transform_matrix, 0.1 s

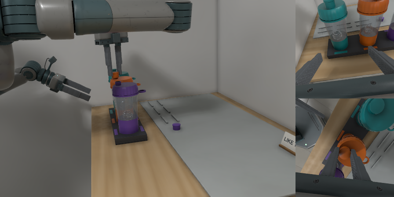R 494 -271 236, 0 1 -100, 81 -58 0, 31. L 528 -104 131, 43 -75 -50, -87 -50 0, 128. Base. Camera -540 -792 427, 90 34 -26, 33 -94 -7
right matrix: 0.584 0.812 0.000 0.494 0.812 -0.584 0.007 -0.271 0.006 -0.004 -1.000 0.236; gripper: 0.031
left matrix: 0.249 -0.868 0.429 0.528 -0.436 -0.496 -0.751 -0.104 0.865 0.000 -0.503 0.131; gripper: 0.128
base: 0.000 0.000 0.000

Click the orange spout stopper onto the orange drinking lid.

right matrix: 0.584 0.812 0.000 0.494 0.812 -0.584 0.007 -0.271 0.006 -0.004 -1.000 0.231; gripper: 0.021
left matrix: 0.248 -0.868 0.430 0.528 -0.437 -0.496 -0.750 -0.104 0.864 -0.001 -0.503 0.131
